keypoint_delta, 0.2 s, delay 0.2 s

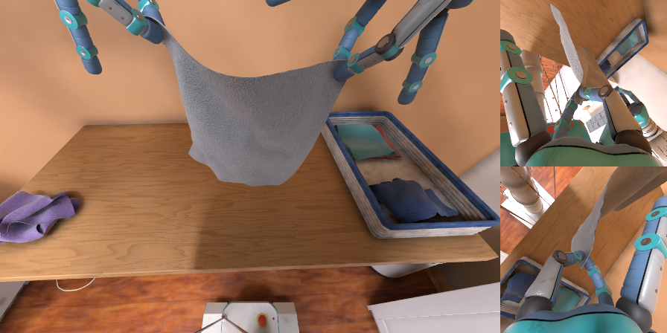R 100 74 210, -48 88 0, -2 0 100, 0, tips 0 -6 122, 98 0 106, 0 6 121, -98 0 106. L -93 37 219, 53 85 -1, 6 -3 100, 0, tips 0 1 119, 98 0 107, 0 -11 123, -99 0 106. Base. Head 0 48. Camera 354, 0 74 67, 100 0 0

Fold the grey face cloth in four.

R493478491533515502533515502t500507496i501500499m500492495r500500499 L495521489508493500511492500t500497498i500500500m500513493r500500500 B500500500 E500500
